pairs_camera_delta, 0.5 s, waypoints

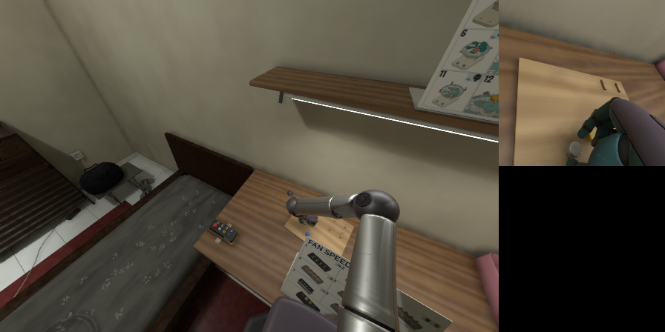R 313 308 932, 0 73 68, 98 -15 16, 17, tips 15 25 124, 15 70 126, 6 44 74, -10 40 66, -21 39 60. Base. Camera 897, 0 -73 -69

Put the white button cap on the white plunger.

position x=+0 y=+5 z=+5 rotation rx=+0.1 ry=+0.0 rz=-0.1 grip=-5 thumb thumb_x=+0 thumb_y=+4 thumb_z=+0 index index_x=+0 index_y=-6 index_z=+0 middle middle_x=+0 middle_y=+0 middle_z=+0 ring ring_x=-1 ring_y=+0 ring_z=+0 little little_x=+0 little_y=+0 little_z=+0 | base forward=+0 left=+0 turn_left=+0.0
